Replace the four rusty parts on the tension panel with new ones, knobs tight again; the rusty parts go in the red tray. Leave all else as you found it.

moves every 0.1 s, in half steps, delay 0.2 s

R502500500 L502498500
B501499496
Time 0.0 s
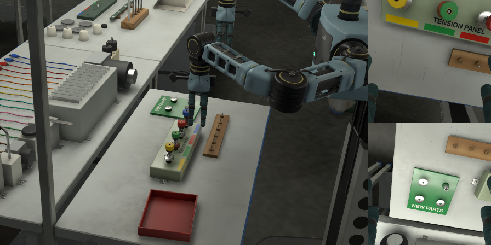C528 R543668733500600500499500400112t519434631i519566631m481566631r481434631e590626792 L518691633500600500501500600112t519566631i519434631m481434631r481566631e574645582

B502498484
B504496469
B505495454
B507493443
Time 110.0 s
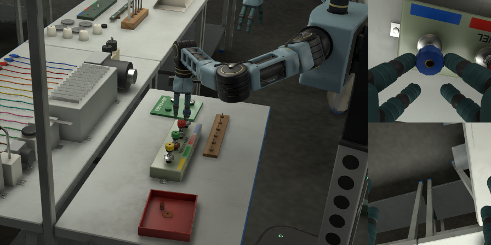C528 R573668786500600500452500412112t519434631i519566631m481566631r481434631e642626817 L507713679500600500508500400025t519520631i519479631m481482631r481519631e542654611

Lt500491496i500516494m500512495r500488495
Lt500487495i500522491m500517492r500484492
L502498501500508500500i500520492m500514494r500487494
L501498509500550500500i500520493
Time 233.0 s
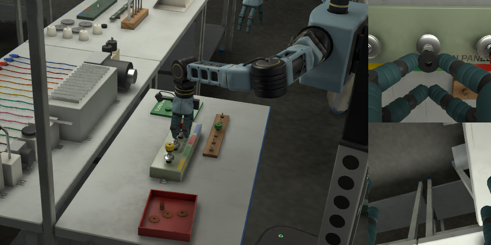C528 R573668786500600500452500412112t519434631i519566631m481566631r481434631e642625817 L508713640500600500523500597015t519514631i519483631m481492628r481506628e562640589

L501516498
L502522501
L502520501
hold
hold
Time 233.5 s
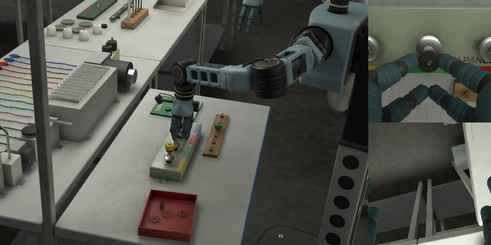C528 R573668786500600500452500412112t519434631i519566631m481566631r481434631e642625817 L508716640500600500523500597015t519514631i519483631m481492628r481506628e562641589

hold
hold
Lt500495498i500508497m500501499r500499499
Lt500498499i500503499m500501500r500499500
Lt500501500i500499500m500499500r500501500
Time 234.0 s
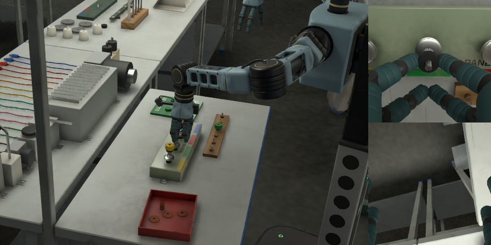C528 R573668786500600500452500412112t519434631i519566631m481566631r481434631e642625817 L508717640500600500523500597015t519514631i519483631m481492628r481506628e562641589

L502496501t500501500i500499500
L502480501t500503500i500497500m500497500r500503500
L504460501t500505500i500495500m500494501r500507501
L507446505t500510500i500490500m500487502r500515502
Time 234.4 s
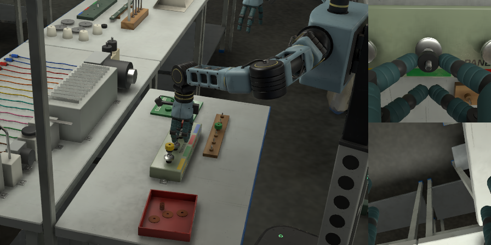C528 R573668786500600500452500412112t519434631i519566631m481566631r481434631e642625817 L508716640500600500523500597019t519516631i519481631m481491628r481507628e562641589

L512442513t500508500i500494500m500487502r500515502
L529456533m500489502r500512502
L546474556r500507501
L568502583
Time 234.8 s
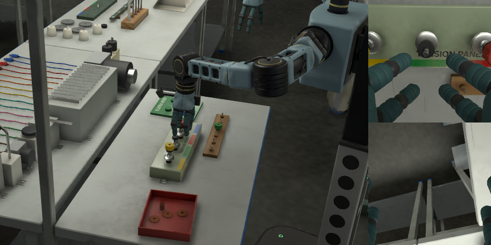C528 R573668786500600500452500412112t519434631i519566631m481566631r481434631e642625817 L509708642499600500523500597035t519525631i519474631m481478630r481521631e563639588

L584522606m500498500r500502500
L596536620
L600542626r500501500
L602544627e443586561
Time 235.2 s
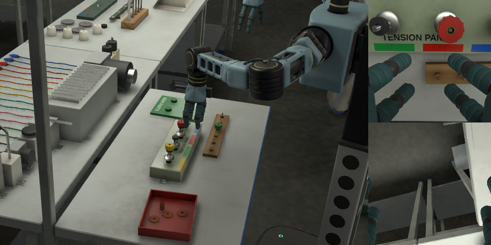C528 R573668786500600500452500412112t519434631i519566631m481566631r481434631e642625817 L521710657499600499523501597036t519526631i519474631m481475631r481525631e559645591

L601544624
L595540616
L585540602
L565540576
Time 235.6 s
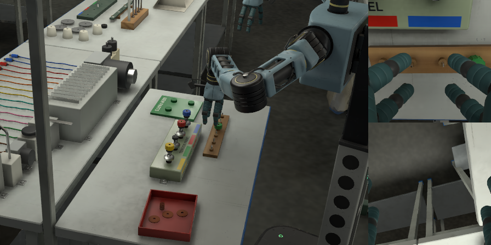C528 R573668786500600500452500412112t519434631i519566631m481566631r481434631e642625817 L538717678499600499523501597036t519526631i519474631m481475631r481525631e549660603

L544538549
L523528525
hold
hold
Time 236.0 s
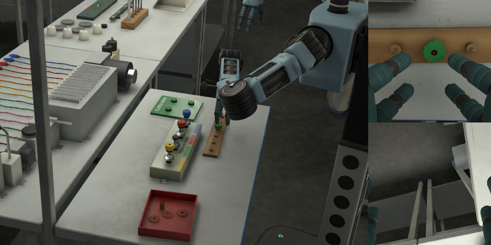C528 R573668787500600500452500412112t519434631i519566631m481566631r481434631e642625817 L546724688500600499523501597036t519526631i519474631m481475631r481525631e546669612

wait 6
L501500498
hold
hold
L501512498
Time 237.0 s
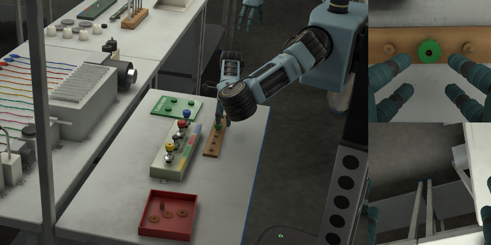C528 R573668786500600500452500412112t519434631i519566631m481566631r481434631e642625817 L546725689500600500523500597036t519526631i519474631m481475631r481525631e546670612

L501526498
L501536498
L501534498t500494500i500507500m500506500r500494500
L501524498t500499500i500503500m500502500r500497500
Lt500495499i500509498m500508498r500491498
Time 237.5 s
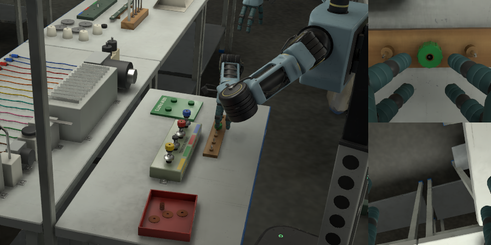C528 R573668786500600500452500412112t519434631i519566631m481566631r481434631e642625817 L546729689500600500523500597035t519525631i519474631m481475631r481525631e547671612

Lt500495500i500506500m500505500r500495500
Lt500496500
Lt500502500i500499500m500503501r500497501
Lt500499500i500503499m500501500r500499500
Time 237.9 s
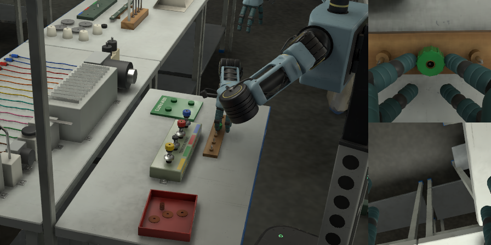C528 R573668786500600500452500412112t519434631i519566631m481566631r481434631e642625817 L546731688500600500523500597025t519521631i519480631m481481630r481518630e547671612

Lt500493498i500510496m500507497r500493497
Lt500488497i500517495m500513495r500487495
Lt500487496i500519493m500515494r500485494
hold
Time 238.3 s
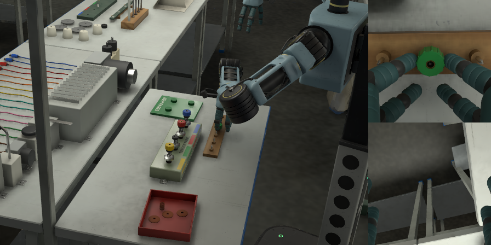C528 R573668786500600500452500412112t519434631i519566631m481566631r481434631e642625817 L546731688500600500523500597023t519520631i519481631m481488629r481512629e547671612

Lt500487495i500520492r500493497
Lt500487496
hold
hold
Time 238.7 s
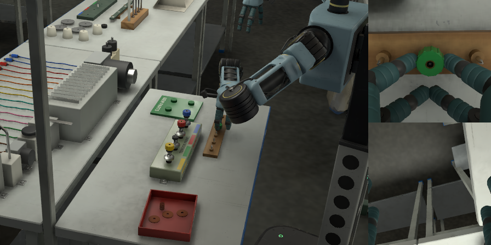C528 R573668786500600500452500412112t519434631i519566631m481566631r481434631e642625817 L546731688500600500523500597022t519519631i519481631m481494627r481506627e547671612

L503478499
L501458498500494500500
L495440496500460500500
L486436493500422500500
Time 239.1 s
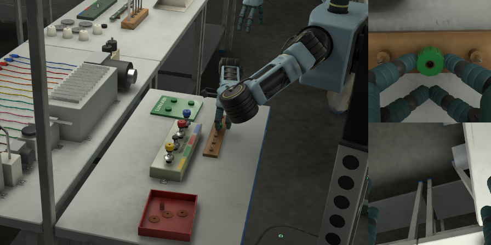C528 R573668786500600500452500412112t519434631i519566631m481566631r481434631e642625817 L546728688500600500522500598022t519519631i519481631m481494627r481506627e547671612

L474440483500390500500
L461450472500378500500
L452460462500374500500
L445466457500372500500
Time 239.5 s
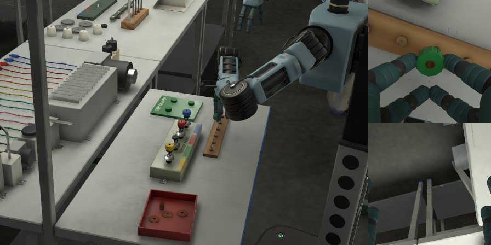C528 R573668787500600500452500412112t519434631i519566631m481566631r481434631e642625817 L542718686500600500470500596022t519519631i519481631m481494627r481506627e547667610

L441470452500372500500
L437474449500372500500
L434476445500372500500
L433474443500372500500
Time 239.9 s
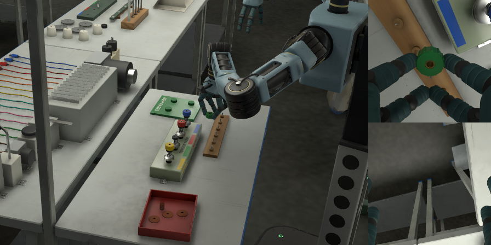C528 R573668786500600500452500412112t519434631i519566631m481566631r481434631e642625817 L532713679500600500414500551022t519519631i519481631m481494627r481506627e549662604

L434474439500372500500
L434474435500374500500
L435474431499374502500
L436474429497374501500
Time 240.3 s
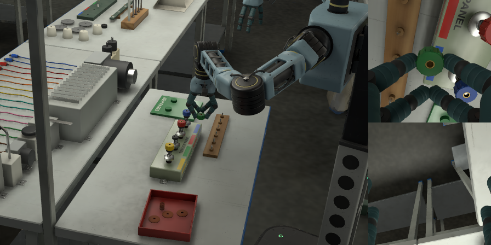C528 R573668786500600500452500412112t519434631i519566631m481566631r481434631e642625817 L521709669500600501402501480022t519519631i519481631m481494627r481506627e552656599

L437476425498372499500
L438476421500372500500
L444480419500372500500
L446484418499374502500
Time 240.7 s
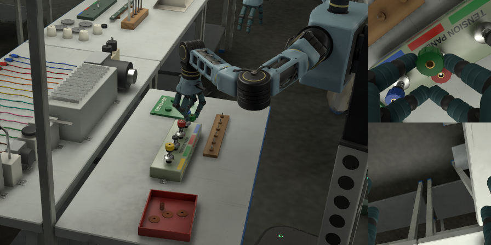C528 R573668786500600500452500412112t519434631i519566631m481566631r481434631e642625817 L510706657501600500440501420022t519519631i519481631m481494627r481506627e555651595

L452498420499376502500
L459512424499380502500
L472528441500396500500
L485536459500416500500
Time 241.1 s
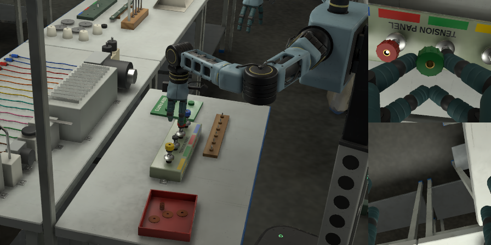C528 R573668786500600500452500412112t519434631i519566631m481566631r481434631e642625817 L501705643500600500508500400022t519519631i519481631m481494627r481506627e558645592

L495528479498446499500
hold
L503504499
L503500499499498502500
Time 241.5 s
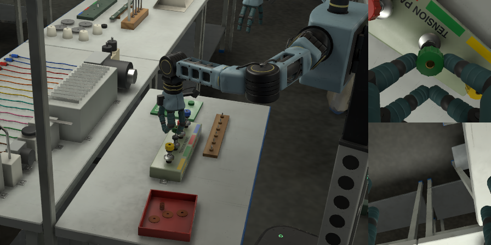C528 R573668786500600500452500412112t519434631i519566631m481566631r481434631e642625817 L499710638501600500545500410022t519519631i519481631m481494627r481506627e559645591

hold
hold
L504498501
L504500501
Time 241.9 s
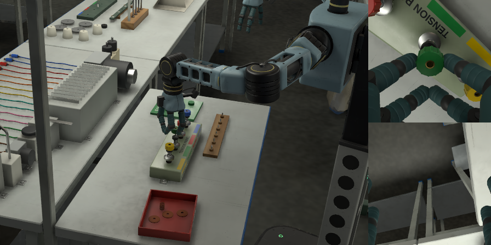C528 R573668786500600500452500412112t519434631i519566631m481566631r481434631e642625817 L499710638500600500545500411022t519519631i519481631m481494627r481506627e559645591

L503504503
L504508501
L504510501
L504508499
hold
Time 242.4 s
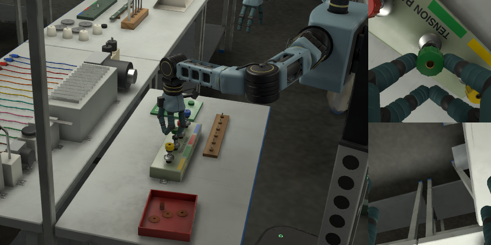C528 R573668786500600500452500412112t519434631i519566631m481566631r481434631e642625817 L499711638500600500545500411022t519519631i519481631m481494627r481506627e559645591

hold
L502500501
hold
hold
L502504501
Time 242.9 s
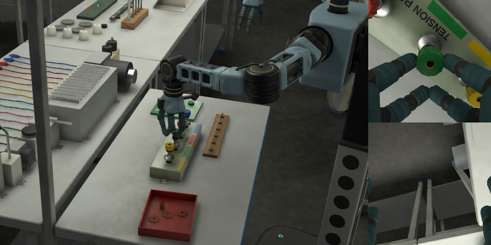C528 R573668786500600500452500412112t519434631i519566631m481566631r481434631e642625817 L499712638500600500545500411022t519519631i519481631m481494627r481506627e559645591

L502508501500508500500t500487495i500521492m500507497r500493497
L499508508500550500500
L499504515500596500500
L501500522500632500500
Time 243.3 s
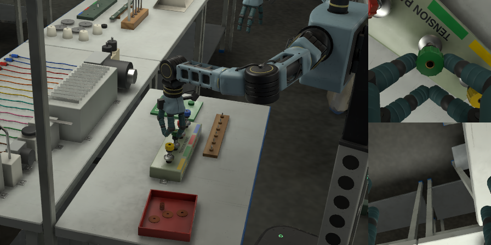C528 R573668786500600500452500412112t519434631i519566631m481566631r481434631e642625817 L499713638500600500543500410022t519519631i519481631m481494627r481506627e558646592

L505500523500646500500
L509500522500652500500
L514500522500654500500
L517500517500654500500
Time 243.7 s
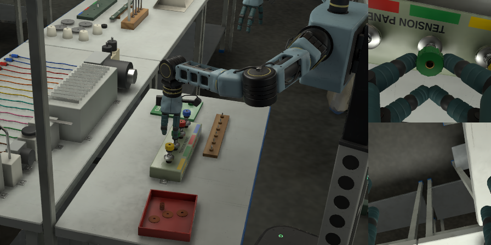C528 R573668786500600500452500412112t519434631i519566631m481566631r481434631e642625817 L499713642500600500473500404022t519519631i519481631m481494627r481506627e557649593

L521500514499654502500
L525500509499654502500
L526500505500654500500
L526500498500654500500
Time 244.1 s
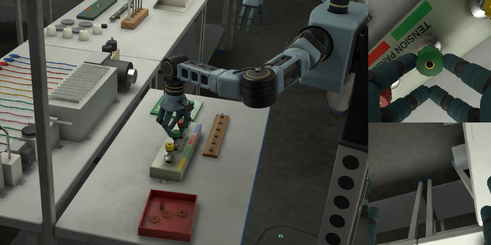C528 R573668786500600500452500412112t519434631i519566631m481566631r481434631e642625817 L501713645500600500408500460022t519519631i519481631m481494627r481506627e557648593

L525500494500654500500
L523500489500654500500
L520500484500654500500
L515500480500654500500
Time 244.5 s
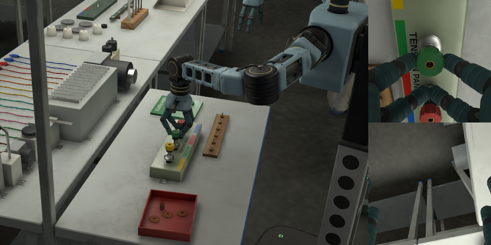C528 R573668786500600500452500412112t519434631i519566631m481566631r481434631e642625817 L505713644500600500411500545022t519519630i519481631m481494627r481506627e559645591

L512500479500654500500
L506500477500654500500
L502500475500654500500
L496500475500654500500
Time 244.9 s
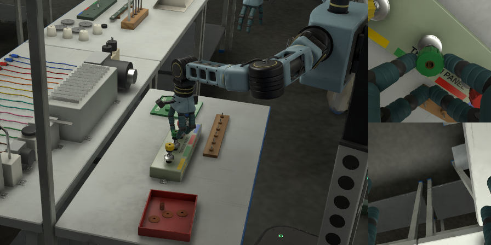C528 R573668786500600500452500412112t519434631i519566631m481566631r481434631e642625817 L508713641500600500478500598022t519519630i519481631m481494627r481506627e562640589

L491500478500654500500
L488500481500654500500
L484500486500654500500
L481500489500654500500
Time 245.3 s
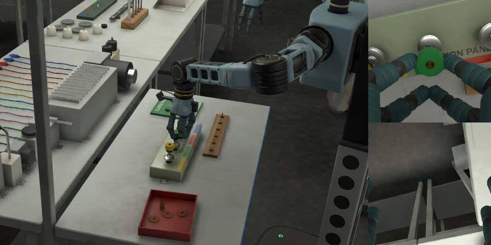C528 R573668786500600500452500412112t519434631i519566631m481566631r481434631e642625817 L507713638500600500561500579022t519519630i519481631m481494627r481506627e563638589

L479500495500654500500
L479500499500654500500
L480500504499646502500t500490497i500516494m500505498r500495498
L487500506499604502500t500497499i500506498m500502499r500498499
